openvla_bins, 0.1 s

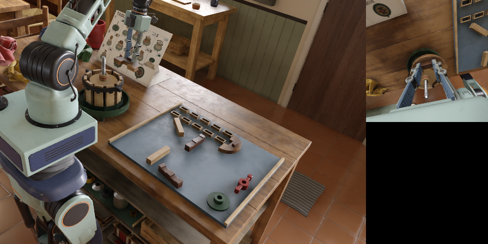R -228 -291 1404, -25 87 43, 77 45 -45, 33. Base. Camera 830, 15 -81 -56

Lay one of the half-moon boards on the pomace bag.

112 130 115 128 128 128 0 128 128 128
